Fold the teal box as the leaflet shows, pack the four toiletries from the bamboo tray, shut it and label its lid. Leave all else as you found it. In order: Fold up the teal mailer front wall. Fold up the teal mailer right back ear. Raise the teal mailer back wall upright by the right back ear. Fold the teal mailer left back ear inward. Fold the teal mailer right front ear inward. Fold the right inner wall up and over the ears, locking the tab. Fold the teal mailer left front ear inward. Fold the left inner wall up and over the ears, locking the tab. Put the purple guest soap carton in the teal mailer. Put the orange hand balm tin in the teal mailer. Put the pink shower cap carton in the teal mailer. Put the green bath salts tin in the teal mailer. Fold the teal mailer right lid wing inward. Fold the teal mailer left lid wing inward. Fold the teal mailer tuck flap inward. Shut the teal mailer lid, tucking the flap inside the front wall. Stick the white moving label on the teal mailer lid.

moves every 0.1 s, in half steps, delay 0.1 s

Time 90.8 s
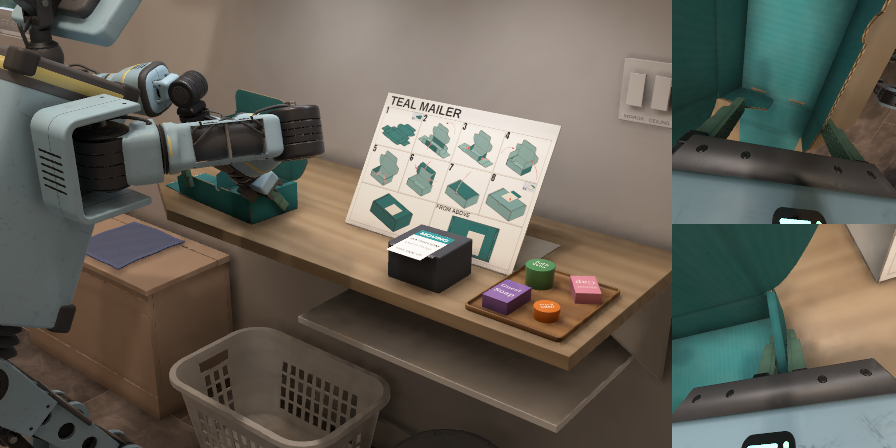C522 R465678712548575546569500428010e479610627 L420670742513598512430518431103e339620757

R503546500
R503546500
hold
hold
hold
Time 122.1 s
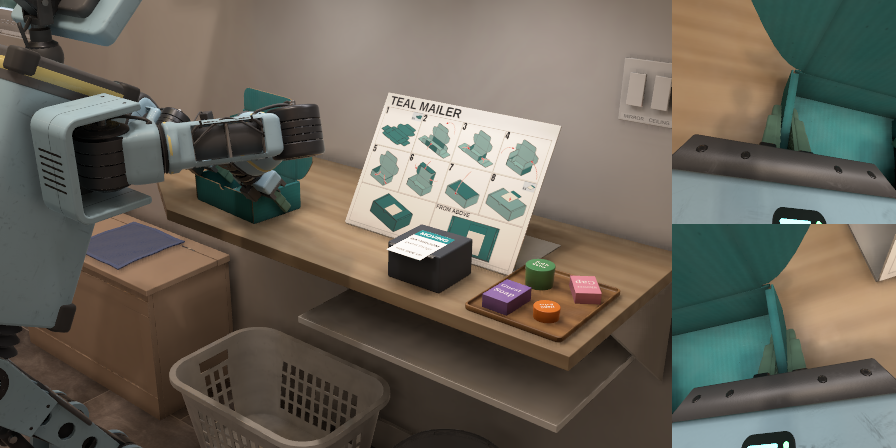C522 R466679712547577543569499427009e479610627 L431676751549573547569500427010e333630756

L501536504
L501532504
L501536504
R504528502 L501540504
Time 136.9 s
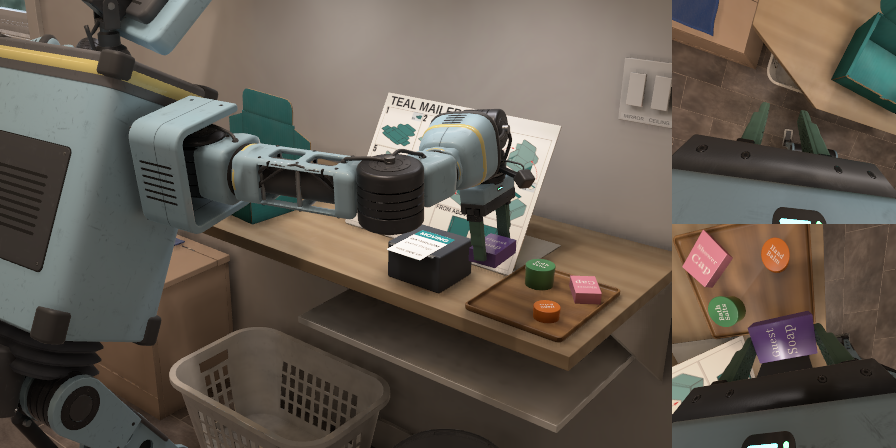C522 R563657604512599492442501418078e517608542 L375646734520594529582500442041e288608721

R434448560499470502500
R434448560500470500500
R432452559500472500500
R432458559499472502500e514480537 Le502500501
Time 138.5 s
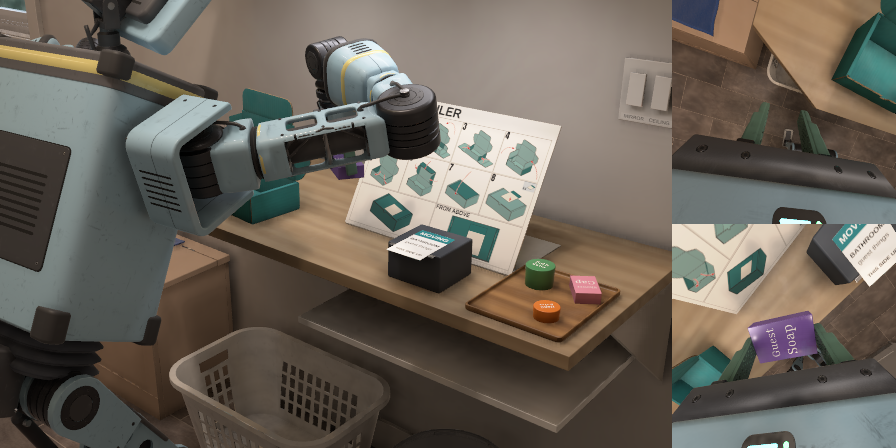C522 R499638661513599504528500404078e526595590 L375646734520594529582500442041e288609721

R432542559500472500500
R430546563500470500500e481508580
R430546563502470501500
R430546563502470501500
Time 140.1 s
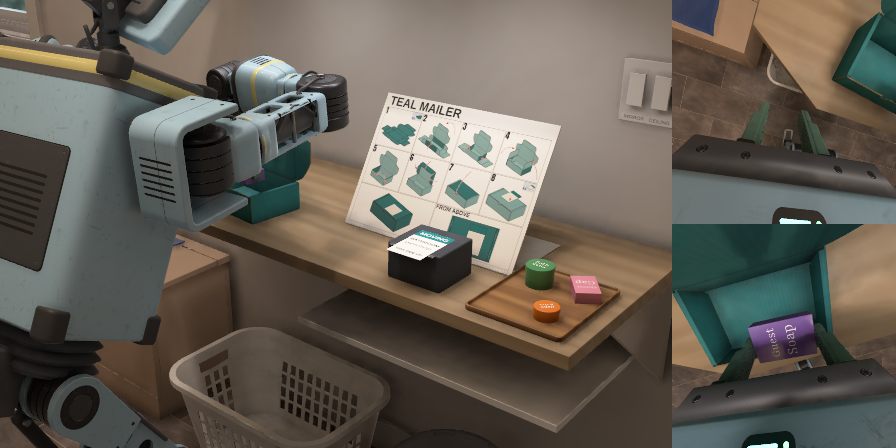C522 R444659715510599509567500426078e491603652 L374646734520594528582500442041e288609721

hold
hold
R503536507500498500500e499512502
R505572510e494532506
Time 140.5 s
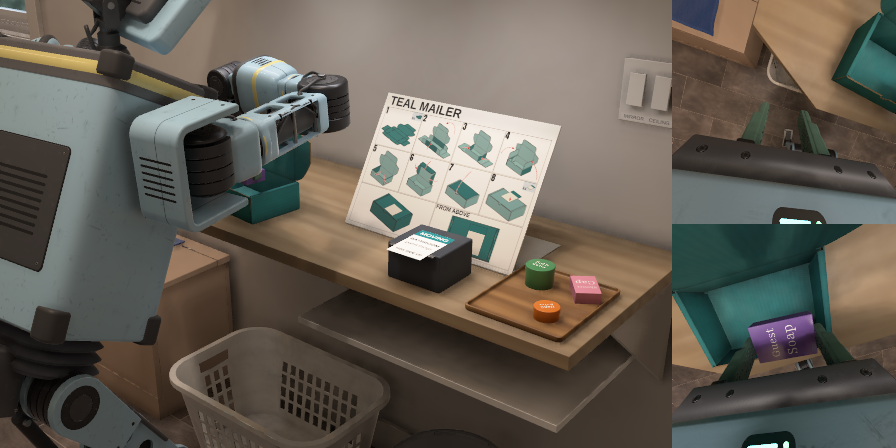C522 R445660714510599509567500426078e491604652 L375646734520594528582500442041e288609721

R503572507e494536506
R501552503
R500538500
R500524500
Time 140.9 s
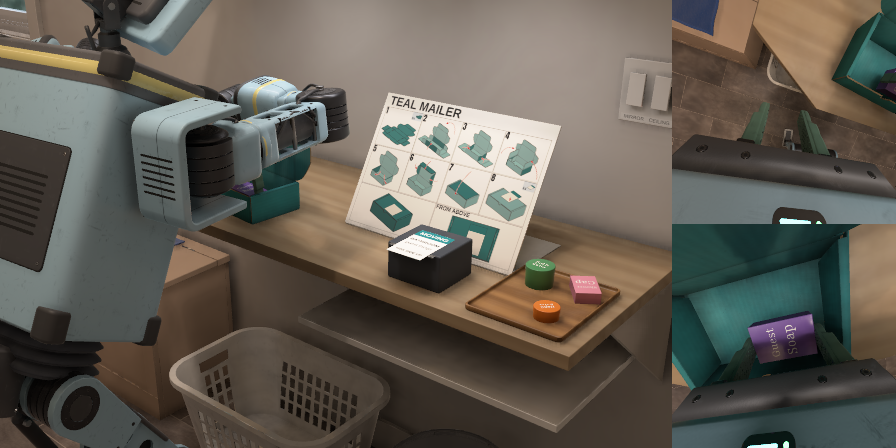C522 R445674716510599509567500426078e490610653 L375646734520594528582500442041e288609721

R500520500
R500520500500500500509
hold
hold
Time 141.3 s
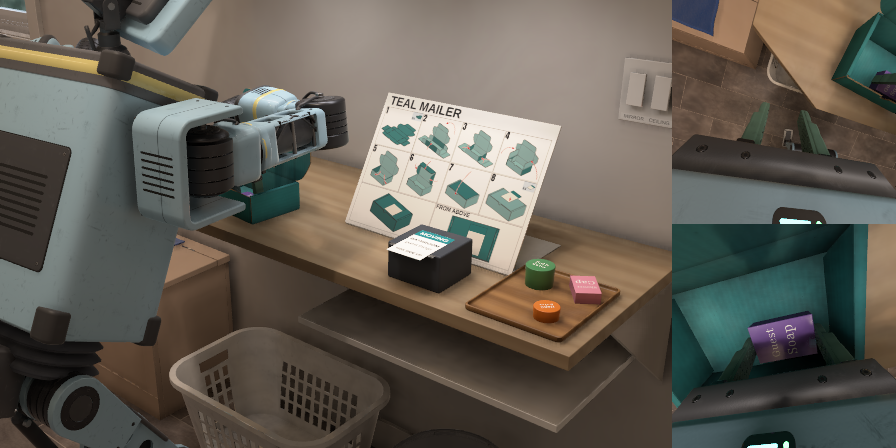C522 R445679716510599509567500426083e490613653 L375646734520594529582500442041e288609721

hold
hold
hold
R498456499
R498416496
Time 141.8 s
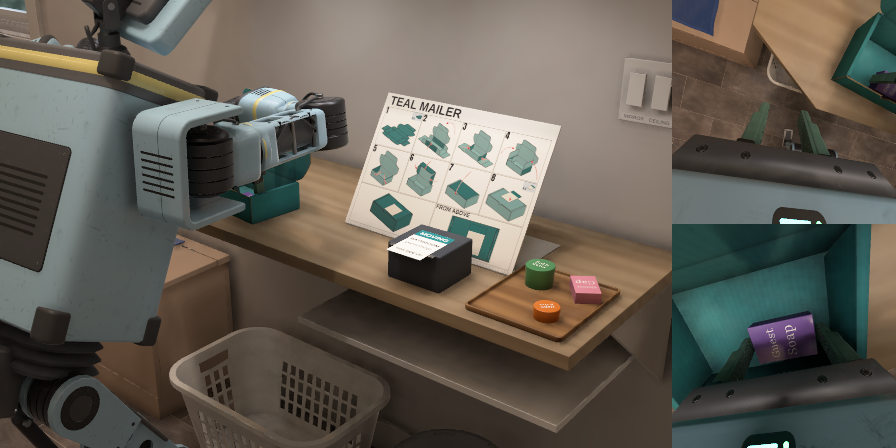C522 R445678716510599509567500426087e490613653 L375646734520594528582500442041e288609721

R498420492e504450498
R504446486e510464492
R515464476
R524476461501502498497
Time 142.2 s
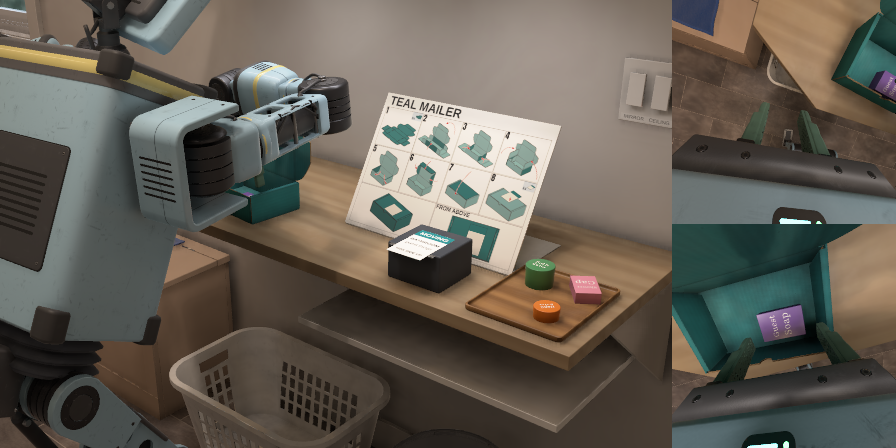C522 R446662714510599510567500426087e492604652 L374646734520594529582500442041e288608721

R540476440
R553476422501502498500
R558480418501502498500e564480432
R562482421499502497500
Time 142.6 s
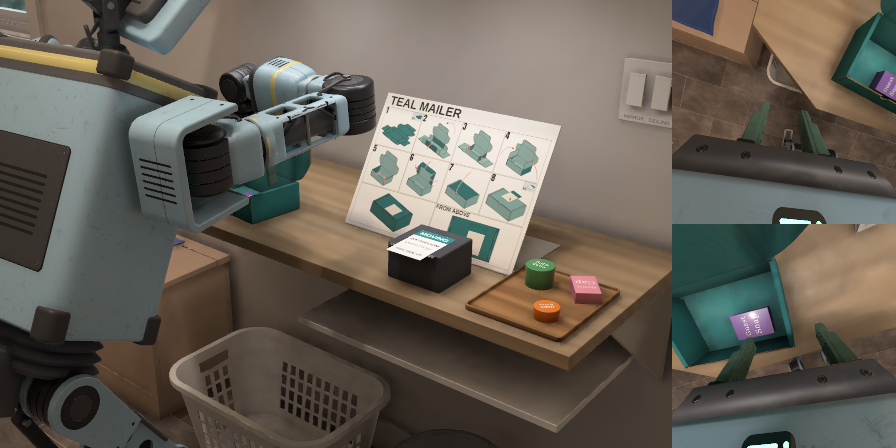C522 R455657699512599511566501425084e503602642 L375646734520594528582500442041e288609720

R567482426499502497500
R574482431501502498497
R578482431502502497500
R580482432e544492403
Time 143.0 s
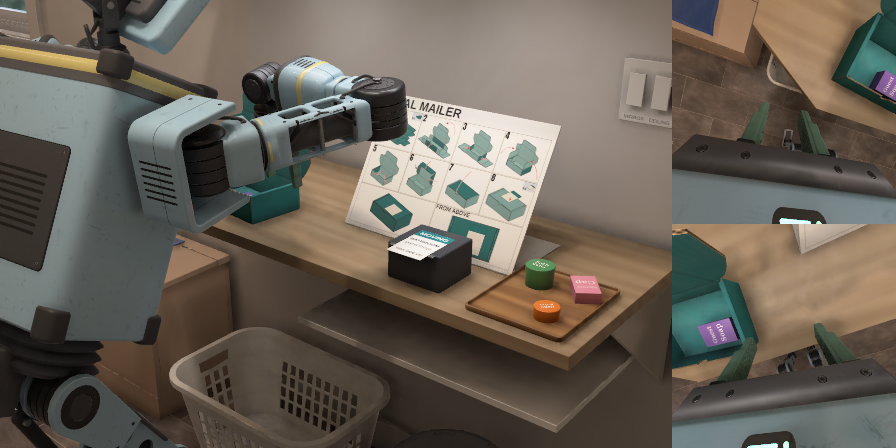C522 R471653683514598512565500424081e516599624 L375646734520594528582500442041e288608720

R579482434499502497500e534490404
R577484433500502496500
R579484434502502497500
R577488433501502498497
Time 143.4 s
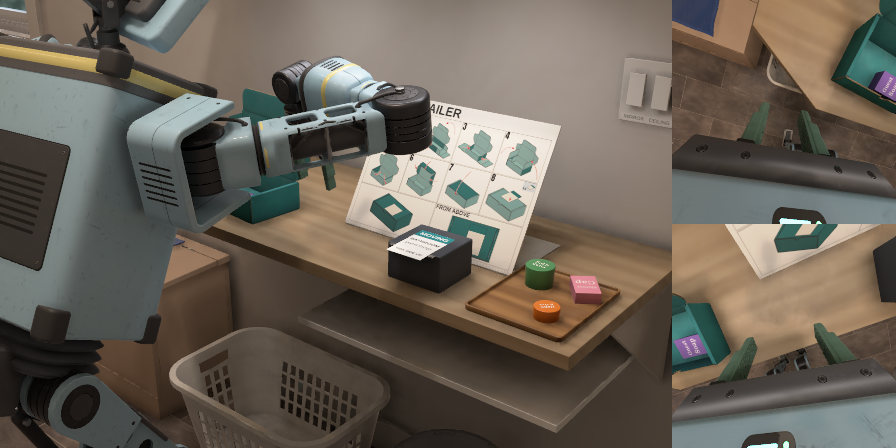C522 R488649668516598513564500424081e525598602 L375646734520594529582500442041e288608720

R579488434502502497500
R579496434
R578502431499502497500
R580502432500504496500
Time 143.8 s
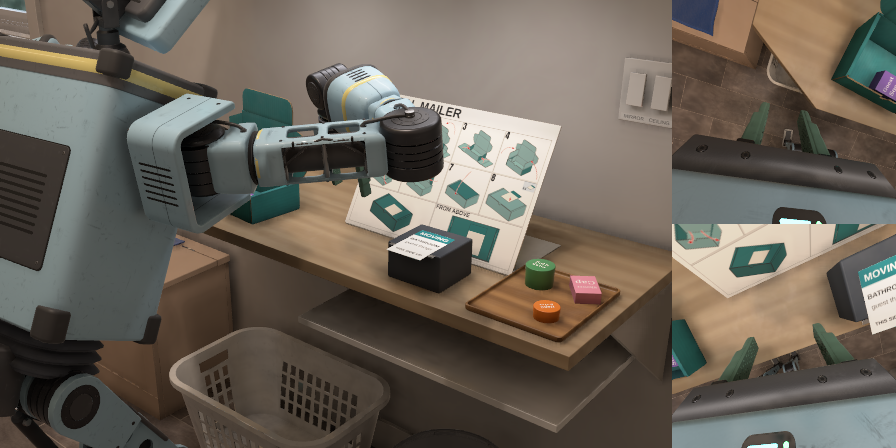C522 R506648654518597515564500423078e527601578 L375646734520594528582500442041e288608720

R579502434502502497500
R580502432502502497497
R580502432
R580502432502502497500
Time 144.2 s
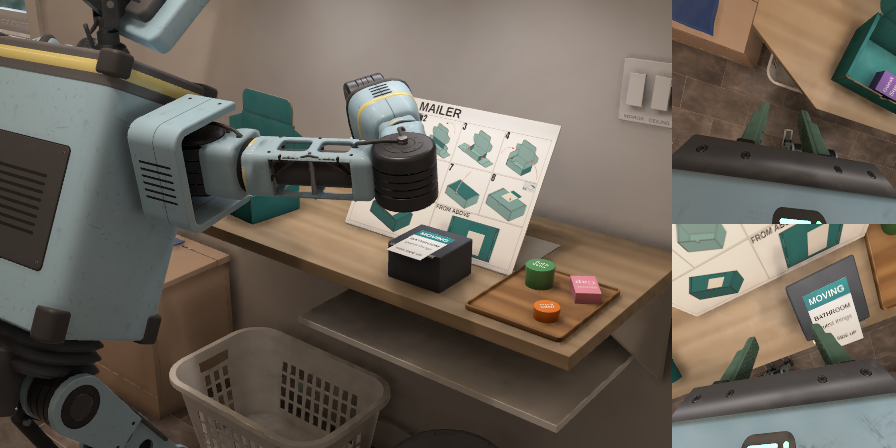C522 R524648638520597516562500422075e522604556 L375646734520594528582500442041e288608720

R580504432502502497500
R578504431502502497500
R577504433502502497500e470512450
R579506434502502497497e473514457
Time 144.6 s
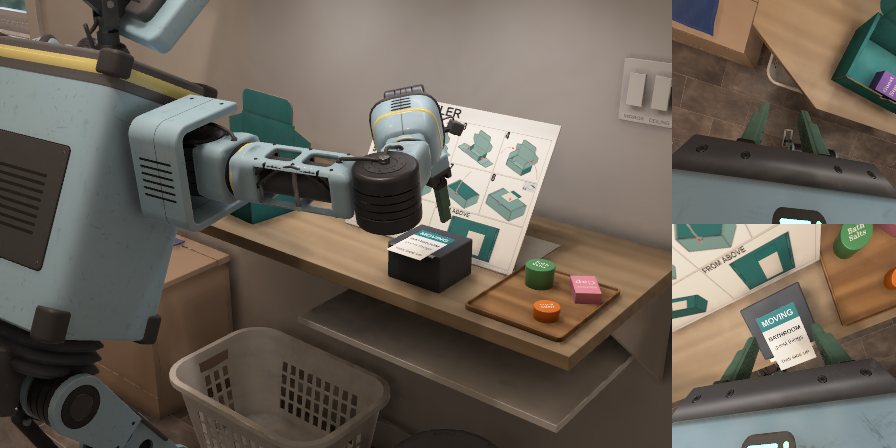C522 R541649623522596517561500421075e515607540 L375646734520594529582500442041e288608720

R579512434500504496500e475514465 Le503504499
R579516434e479510470
R576522435502502497500e480506476
R576526432502502497500e483504478
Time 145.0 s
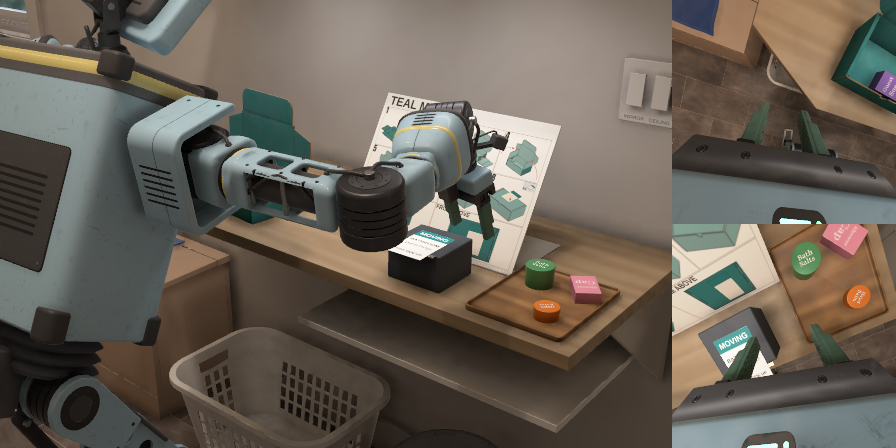C522 R559652609524595518560500420072e510609532 L375646734520594528582500442041e288609721

R577524433502502497500e490502486
R579522434502502497497e495502492
R576522435502502497500e499502497
R571522439e502502504
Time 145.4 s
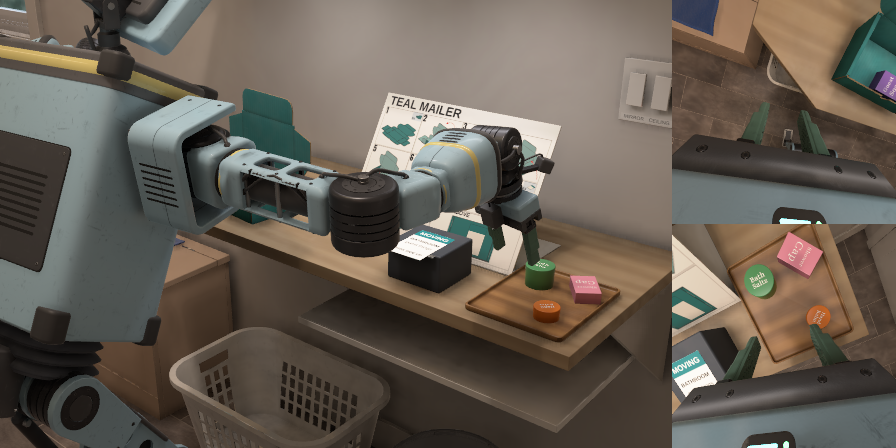C522 R576657594526595519559500419069e507610529 L375646734520594528582500442041e288609721

R552518455499502497500e506500506
R530518474499502497500e502500504
R515530488e502500501
R506538494e502502501
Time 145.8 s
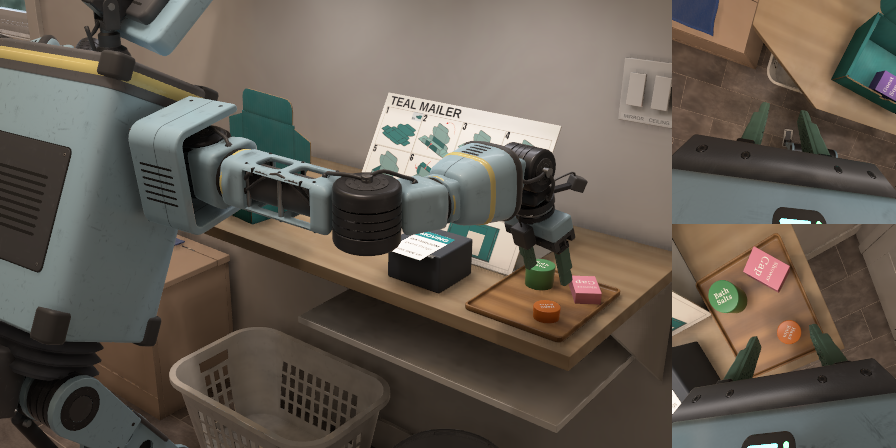C522 R586662585528594519558500418069e508610530 L375646734520594529582500442041e288609721

R503526499 Le498494499
hold
hold
hold
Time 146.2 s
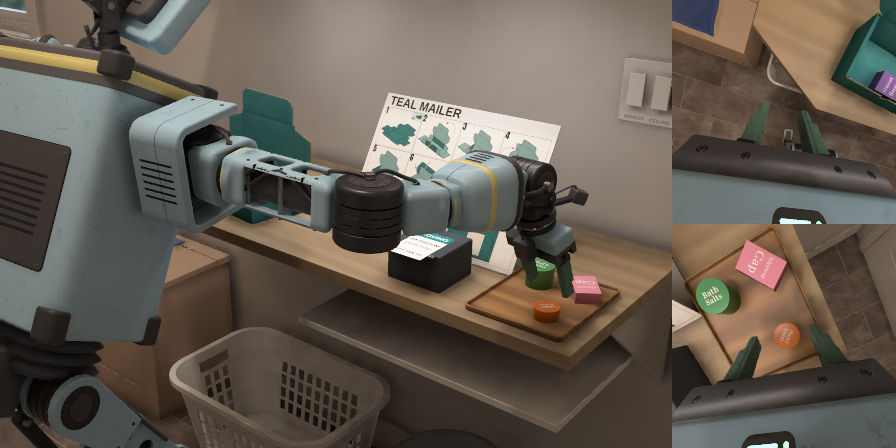C522 R587667585528594519558500418069e508610530 L375646734520594529582500442041e288608721

R500528500
R497556501
R497556501
R499538502503500499500
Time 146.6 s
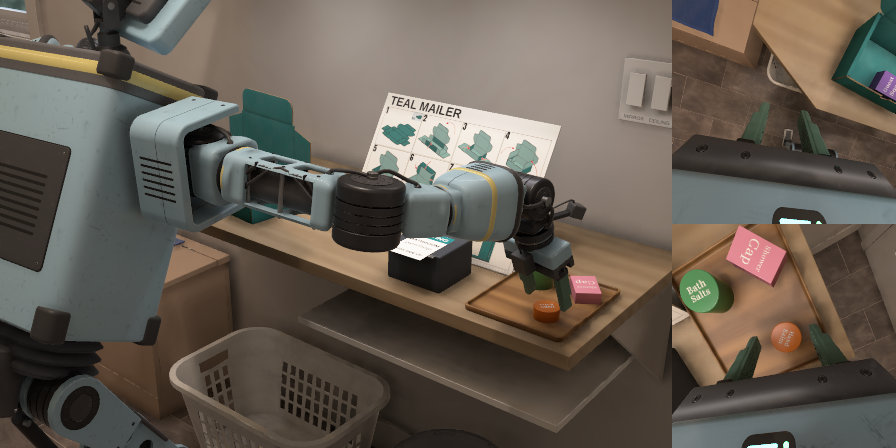C522 R587674585528594519558499418069e508610530 L375646734520594528582500442041e288609721

R499518502
R500506500
hold
R500500500500500500497
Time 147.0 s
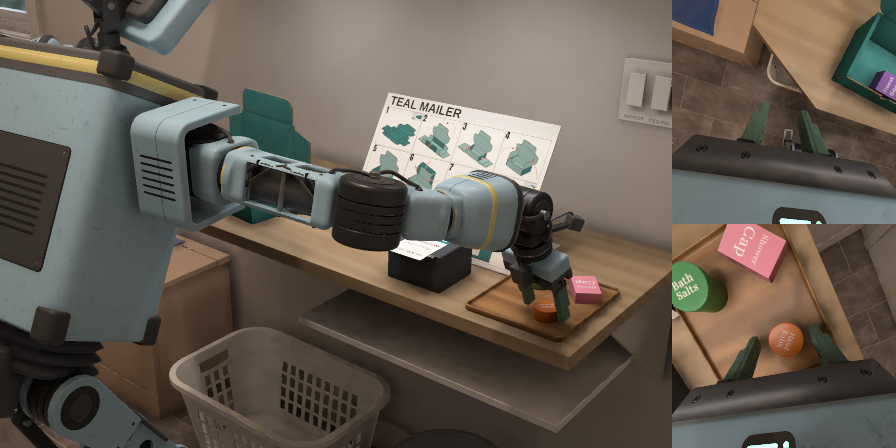C522 R587678585528594520558500418069e509610531 L375646734520594529582500442041e288609721

hold
R500500500500500500497
hold
R500500500500500500497
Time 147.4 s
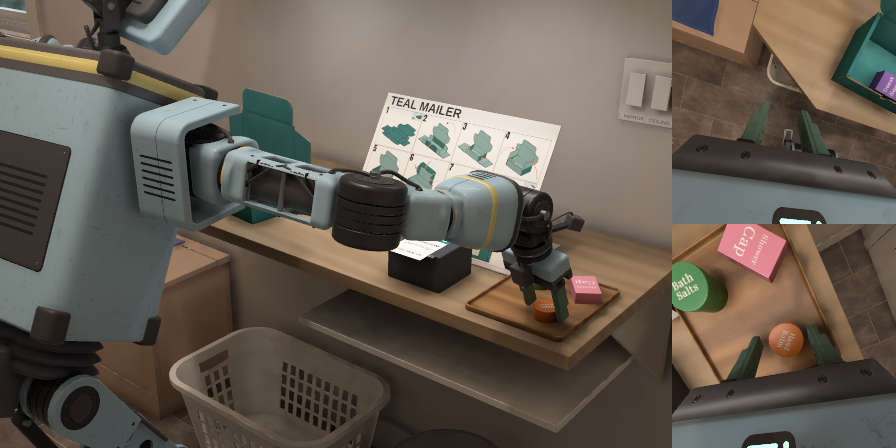C522 R586678585528594520558500418063e509610531 L375646734520594529582500442041e288609721

hold
R500500500500500500497
hold
R500500500500500500497
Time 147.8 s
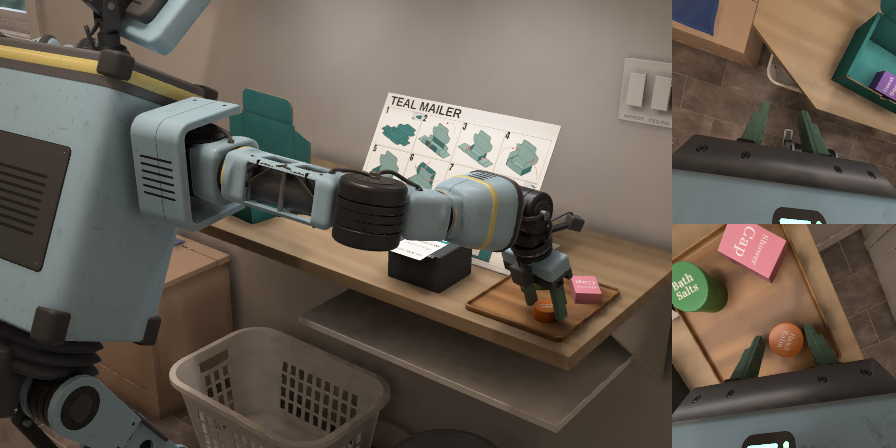C522 R586678585528594520558500418057e509610531 L375646734520594529582500442041e288609721

hold
R500500500500500500497
hold
R500500500500500500497
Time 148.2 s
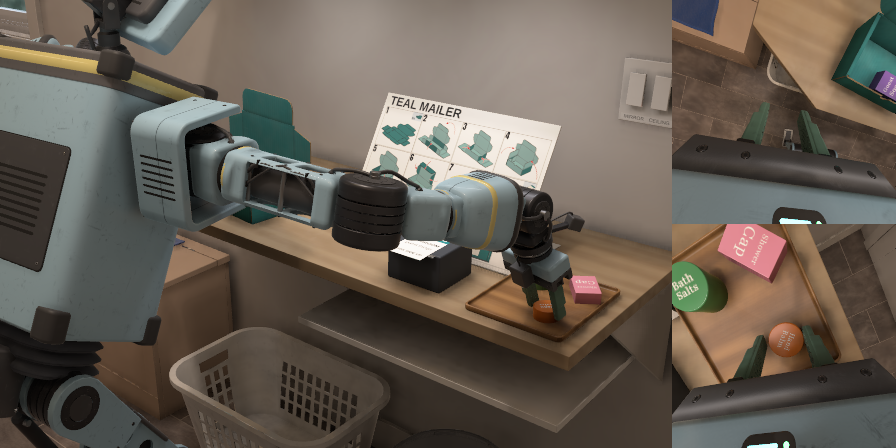C522 R586678585528594520558500418051e509610531 L375646734520594529582500442041e288609721

hold
R500500500500500500497
hold
R500500500500500500497
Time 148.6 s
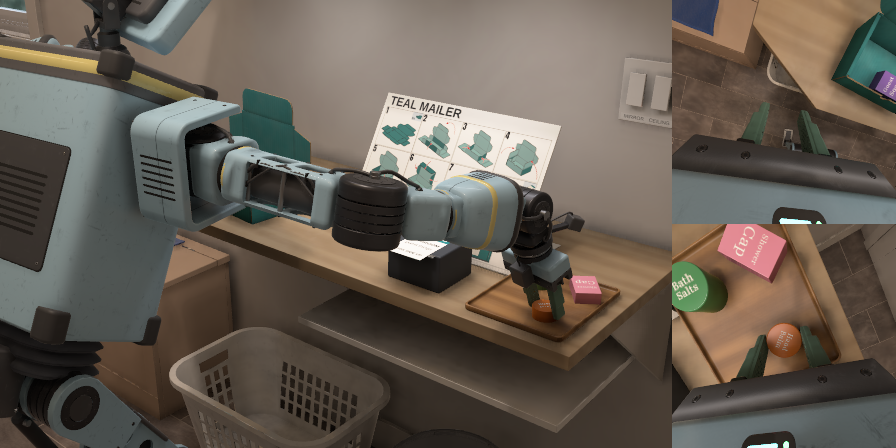C522 R586678585528594520558500418045e509610531 L375646734520594529582500442041e288609721

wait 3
R500460500e493504496
R499424502e491504492
R490428508e494502494
R483448515
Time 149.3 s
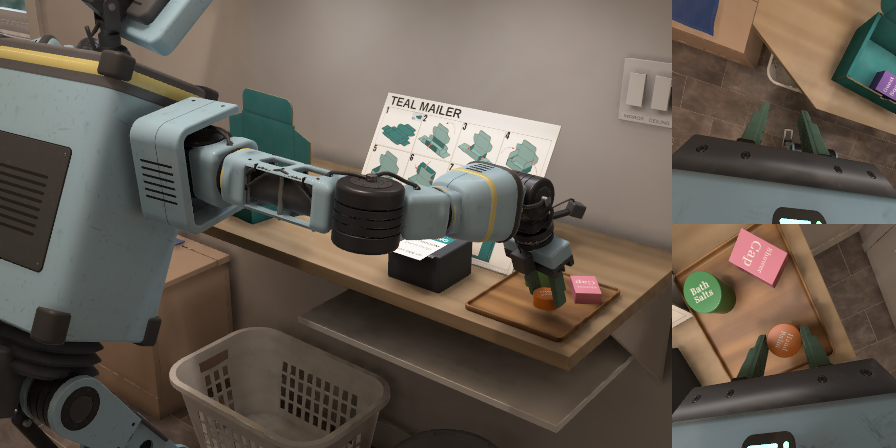C522 R586670585528594520558500418045e508611530 L375646734520594528582500442041e288609721

R472464530
R458472545499498502500
R445476558
R436476568500498500500
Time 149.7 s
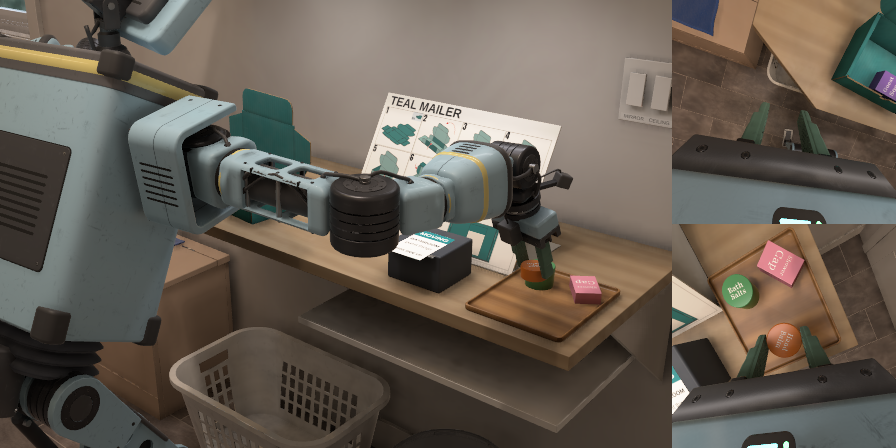C522 R580661591528594520558500419045e507610529 L375646734520594529582500442041e288609721

R432476571500498500500
R431476572
R432476571500496500500
R432478571
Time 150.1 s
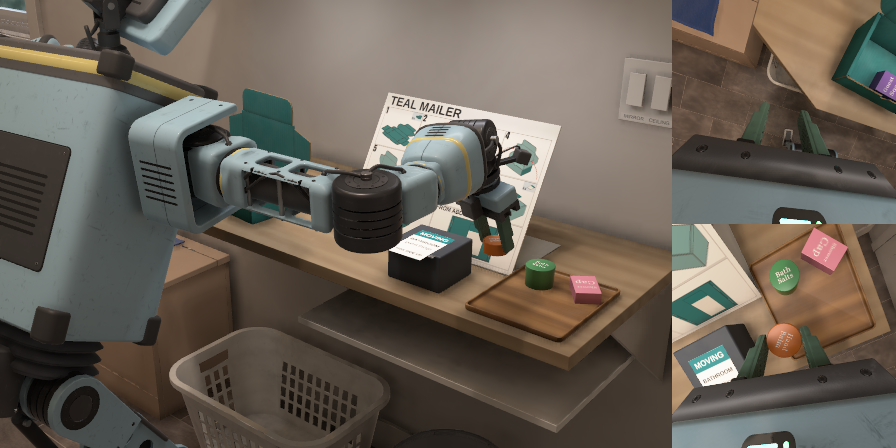C522 R565655607528594520559500419045e508609530 L375646734520594529582500442041e288609721

R431480572
R432486571501498503500
R431492572501496503500
R429494571
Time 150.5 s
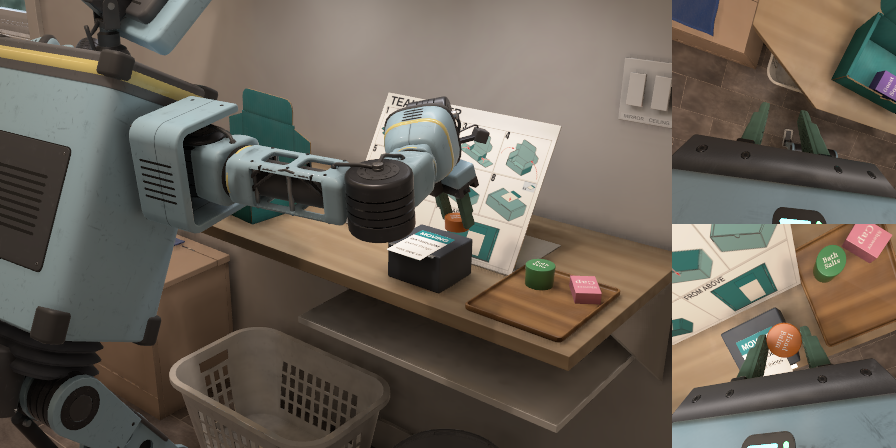C522 R550651622528594521560500420045e513608537 L375646734520594529582500442041e288609721

R429496571500498500500
R428496573500498500500e533486563
R430496574500496500500e531482571
R430496574e529482577
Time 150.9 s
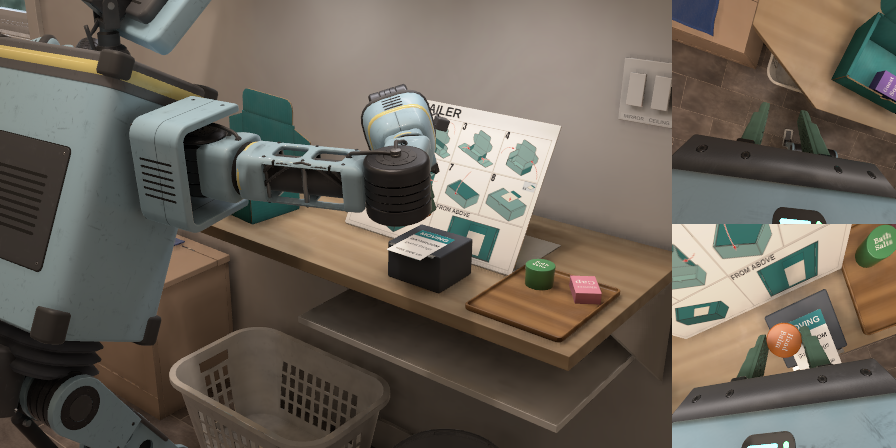C522 R534650638527594521562500421045e520606550 L375646734520594529582500442041e288608720

R429498571e525484584
R429494571502498501500e520484585
R429496571501496503500e515484589
R431500572e508486600
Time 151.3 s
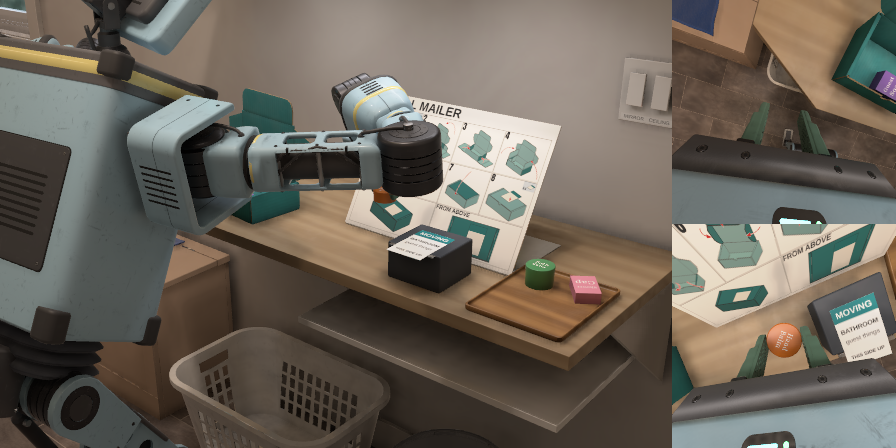C522 R519649655527594522563500422045e526602569 L375646734520594529582500442041e288609721

R431504572500498500500e503488601
R429508571e497490599
R430514570500498500500
R429516571500496500500
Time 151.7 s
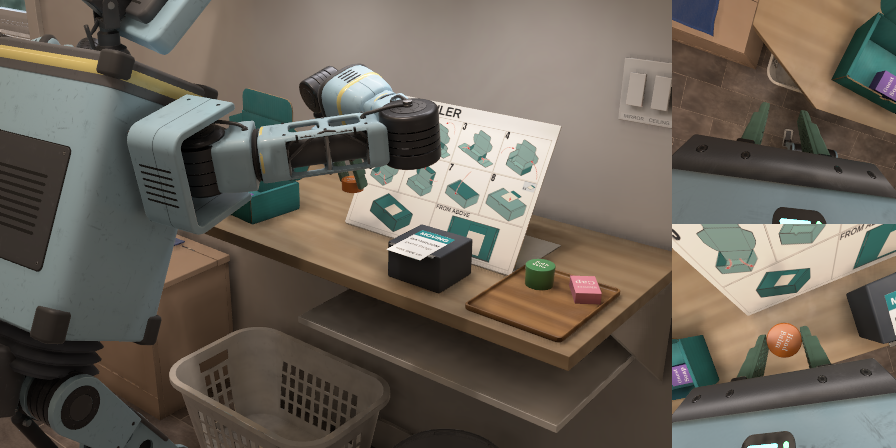C522 R503650671526594522564500423045e526599591 L375646734520594529582500442041e288608721

R431516572
R431516572502498501500e471502595
R429516571e463500593
R430514570500498500500e459504588
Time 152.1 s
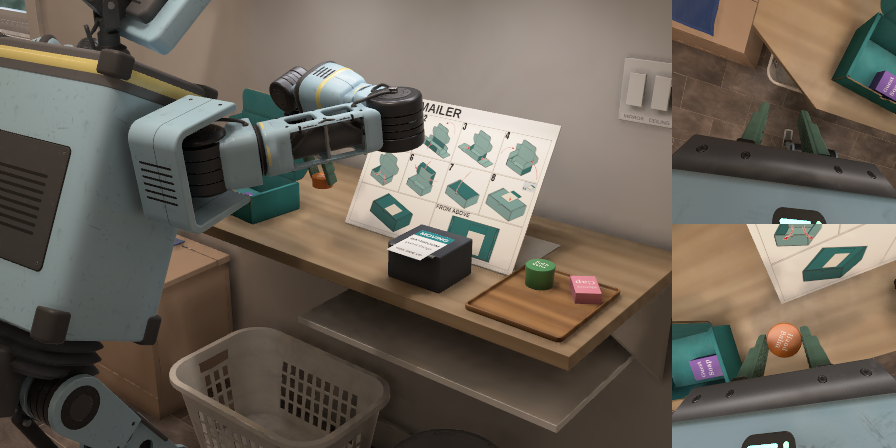C522 R488654687526594522566500425045e521600613 L375646734520594528582500442041e288609721

R433512574500496500500e450500587
R433518574
R435510577
R436510576
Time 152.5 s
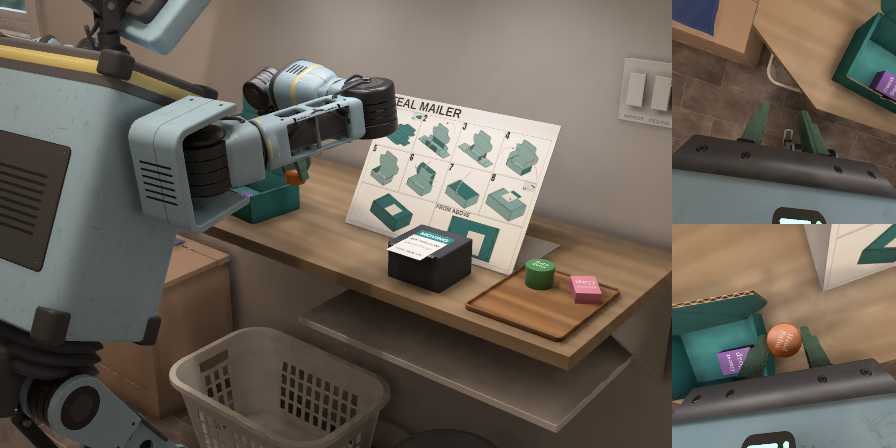C522 R472657703526594522567499426045e510601633 L375646734520594529582500442041e288608721

R435508577
R441506572e430504563
R465504544e457498535
hold
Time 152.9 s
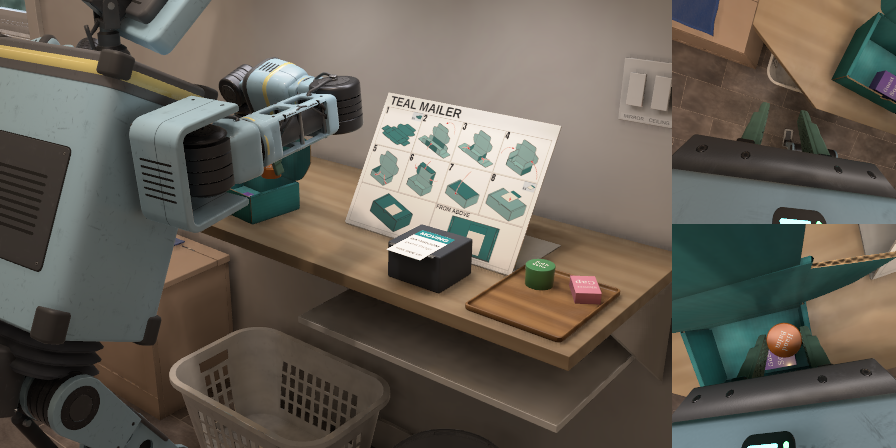C522 R458659719525594522567499426045e495603649 L375646734520594529582500442041e288609721

hold
R501500498502500501500
R500500500
R502506501
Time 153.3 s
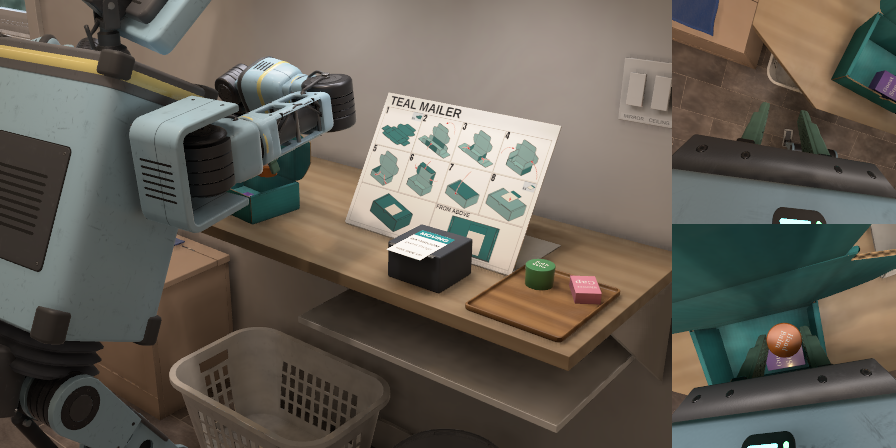C522 R457659721525594523567500426045e493603650 L375646734520594529582500442041e288608721

R506538509
R510568514
R507570511
R504554505
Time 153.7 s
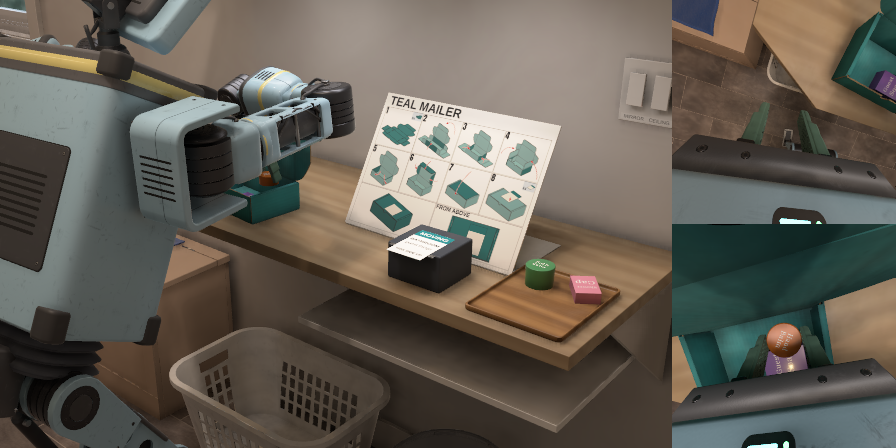C522 R458667723525594523567500426045e493608651 L375646734520594529582500442041e288608721

R502536501
R500526500e496508502
R500520500
R500518500500500500509
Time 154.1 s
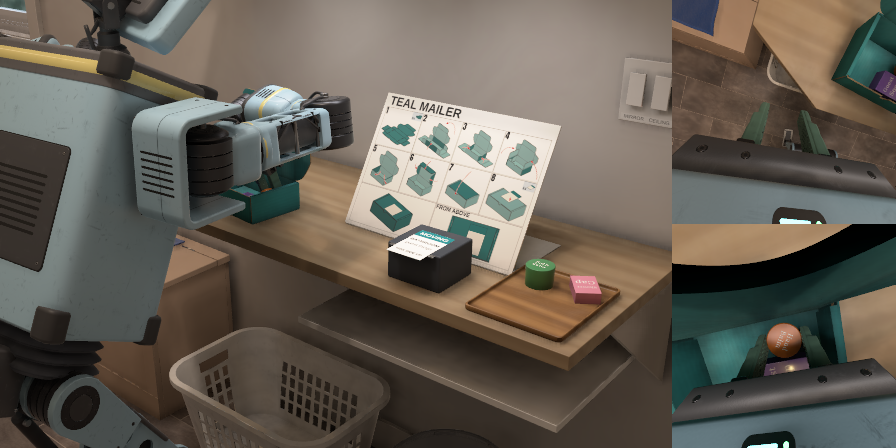C522 R459676724525594523567500426045e492613651 L375646734520594529582500442041e288608720

hold
hold
R498500499
hold
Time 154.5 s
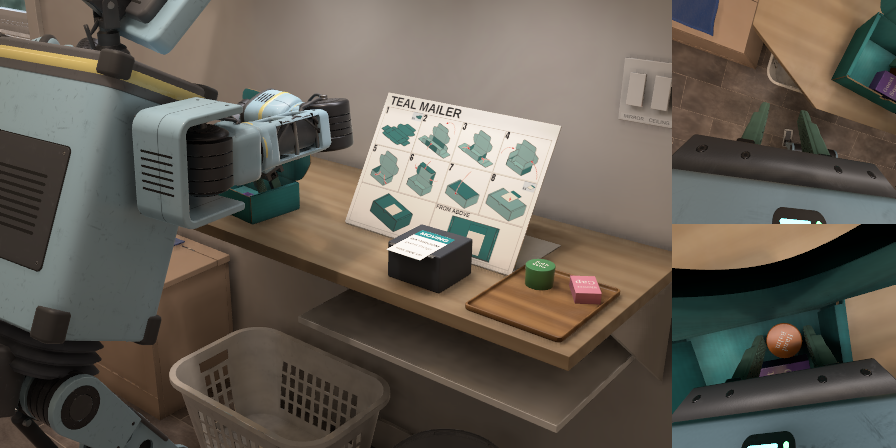C522 R459679724525594523567500426054e492614651 L375646734520594529582500442041e288608720

hold
hold
R497458498
R494420494
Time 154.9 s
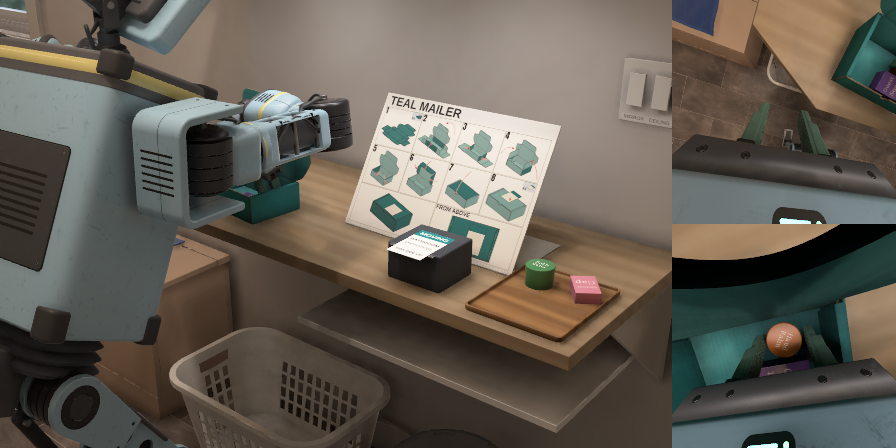C522 R458678723525594522567500426054e492614651 L375646734520594528582500442041e288608720

R494420487e511454493
R495444478500502500500e514466490
R499462464500504500500e520474484
R502472447500506500504
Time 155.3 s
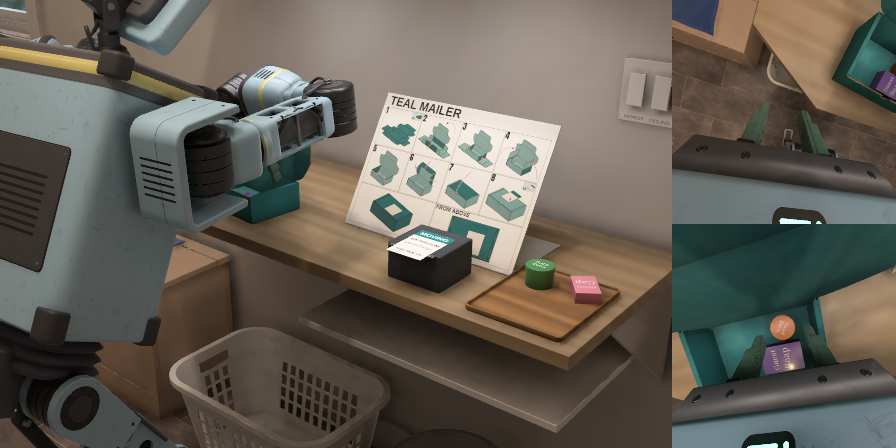C522 R457662719525594523567500425054e494605650 L375646734520594529582500442041e288609721

R507478424500510500500
R511480408500512500500
R519482406498512499500
R527482411498512499503e543482449
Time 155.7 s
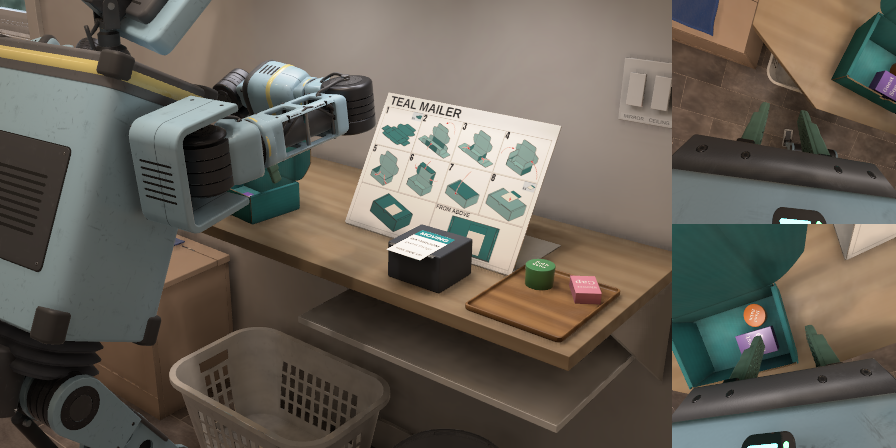C522 R459658702527594522561501421058e503602642 L375646734520594528582500442041e288609721

R539480418499512502500
R553480422499512502503
R565480423498512499500
R569478423498512499500
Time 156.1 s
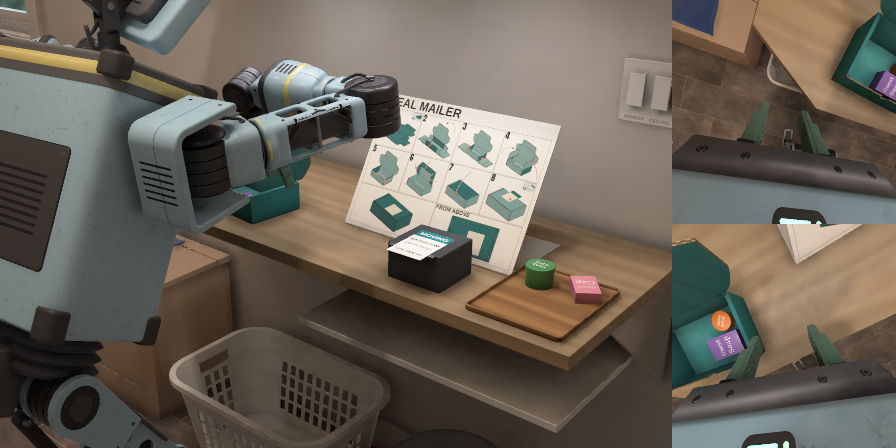C522 R469653684529594519554501416064e513599629 L375646734520594528582500442041e288608720

R570478426500514500500e543490404
R571480424498514499504e535486402
R569480423498512499500
R570480426500512500500
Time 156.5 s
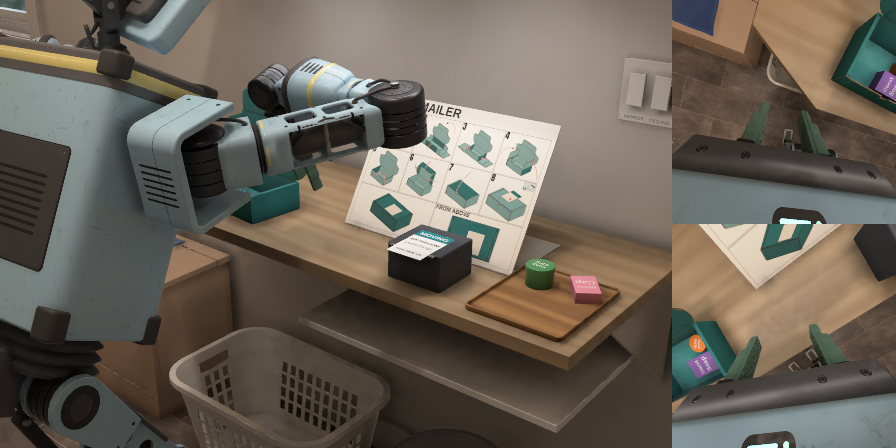C522 R484648667531594516545500411068e523597608 L375646734520594528582500442041e288608720

R574484431500512500500
R578492436497512501504
R581498442498512499500
R586502445500512500500
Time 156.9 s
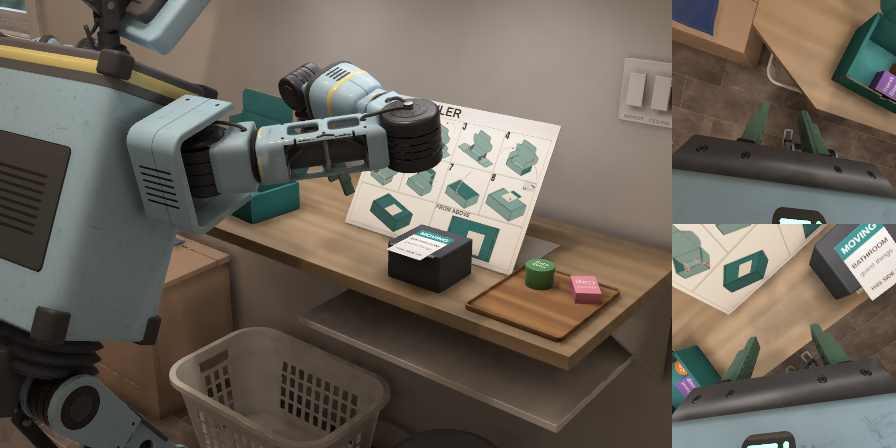C522 R501645652531594513537500407072e527599583 L375646734520594528582500442041e288608720

R591502446500512500500
R593502445498514499504
R591504446498514499500
R591504446501512498503
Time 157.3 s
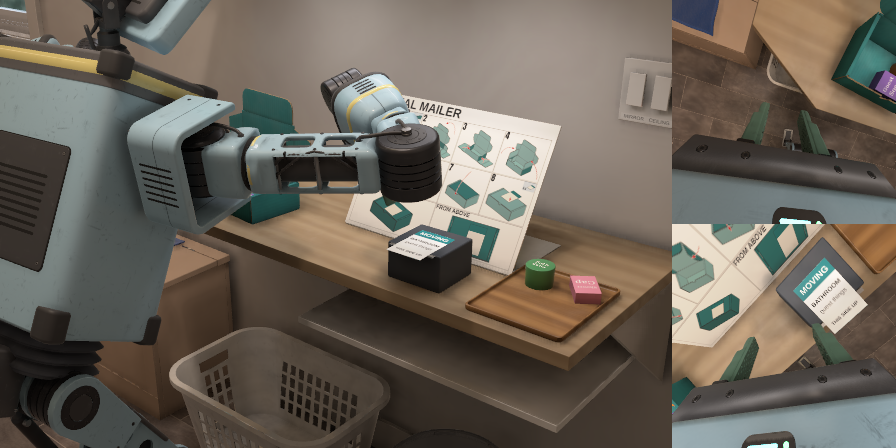C522 R521646640532594509528500404076e524603563 L375646734520594529582500442041e288608720

R591502446501512498500
R591502446500512500500
R589504447498512499500
R588506449498512499504
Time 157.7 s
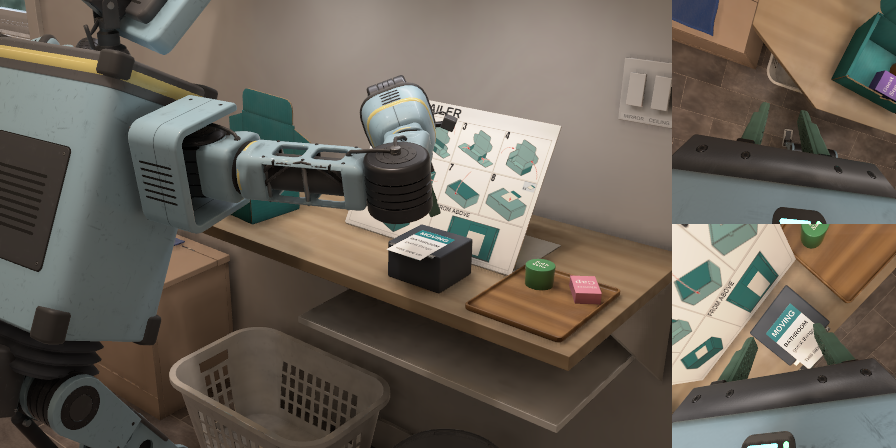C522 R541647628533594507519501402079e520606549 L375646734520594529582500442041e288608720

R590510455501512498500
R591514460501514498500
R594518467500512500500
R598522472500512500504
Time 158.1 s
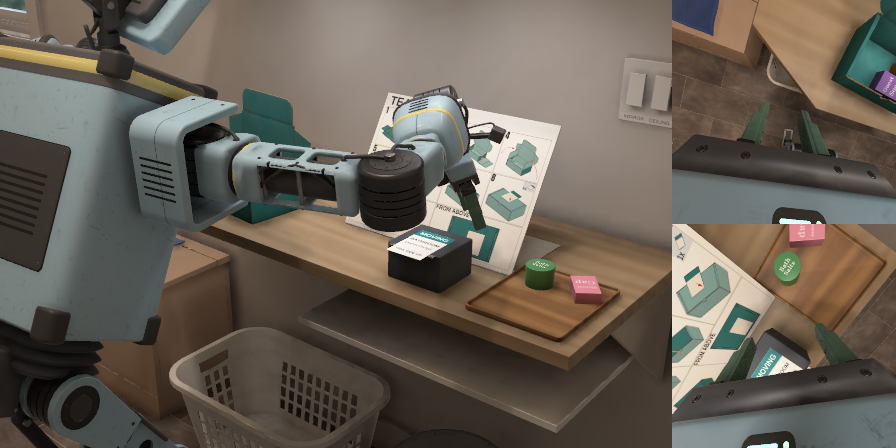C522 R561649618534594504509501400083e517607544 L375646734520594529582500442041e288608720

R600526473499512497500
R597526473499512497500
R597524473500512500500e517494534 Le499500502
R599524474500512500504
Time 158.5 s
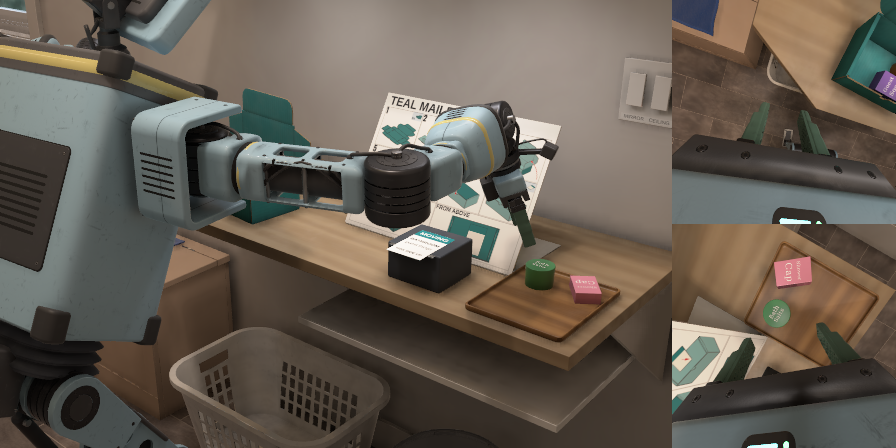C522 R583655612534594500500500400087e519608548 L375646734520594529582500442041e288608720

R598522476499512497500
R590526476499512497500
R567522483501510498500
R541520490
